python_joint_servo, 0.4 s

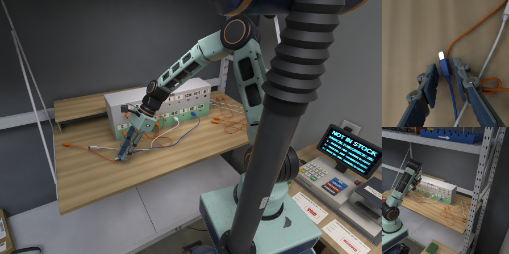R joints 4 36 40 109 22 37 -96, 391 372 29, -18 56 -81, 95 30 -1, 26. Torso joints 325. Camera -280 349 583, 78 -29 -56, -33 -94 4
arm.servo_j([0.072, 0.632, 0.702, 1.903, 0.393, 0.639, -1.683])
arm.gripper.move(0.026)
torso.move(0.325)

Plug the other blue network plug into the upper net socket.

arm.servo_j([0.063, 0.641, 0.699, 1.901, 0.390, 0.629, -1.681])
arm.gripper.move(0.025)
